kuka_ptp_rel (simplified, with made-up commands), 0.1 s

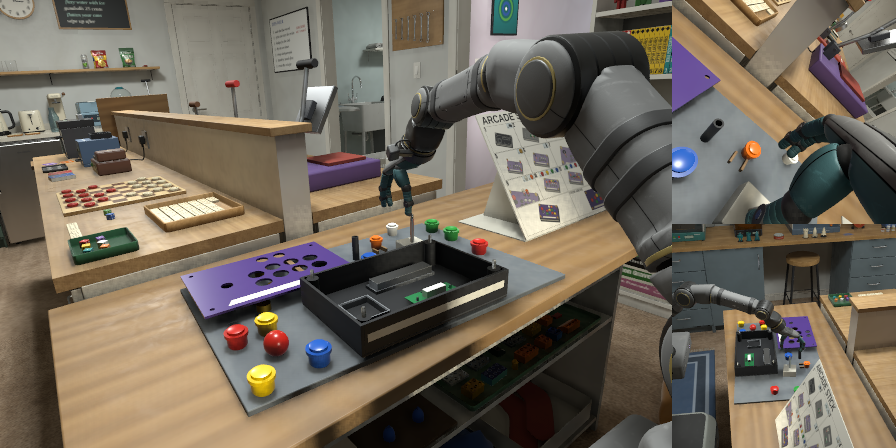R joints 19 44 0 59 11 42 -18, 653 -171 120, 0 0 -100, 99 -13 0, 66, tips 12 0 104, 20 78 106, 5 79 106. Torso joints 447. Base. Camera 11 336 358, 82 -47 -31, -51 -86 -6

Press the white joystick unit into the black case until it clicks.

; hold
